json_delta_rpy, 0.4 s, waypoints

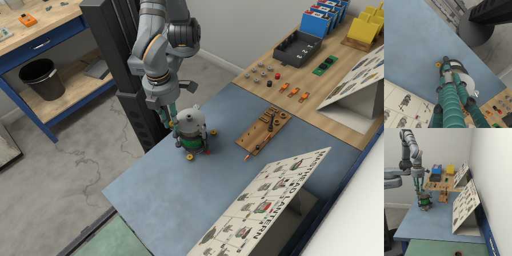R 237 -365 1019, 0 0 -100, -82 58 0, 23. Base. Camera 512 -845 1667, -25 57 -78, 96 25 -12

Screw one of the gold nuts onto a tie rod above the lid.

{"arm": {"position": {"x": -0.9, "y": -0.3, "z": 1.0}, "rotation": {"roll": -0.2, "pitch": 0.0, "yaw": -53.2}, "grip": 0.16}, "base": {"forward": 0.0, "left": -0.1, "turn_left": 0.0}}
